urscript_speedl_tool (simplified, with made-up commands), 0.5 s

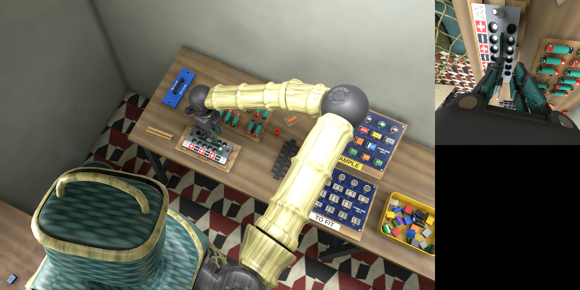R -6 1359 557, 16 98 -13, 62 0 79, 22. Base. Camera 2269, 1 94 35, 100 -1 0

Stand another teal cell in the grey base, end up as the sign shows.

speedl(in_tool([0.030, 0.054, 0.004, 0.05, 0.41, 0.57]), a=5)
rq_move(205)
set_base([0.000, 0.000, 0.000])
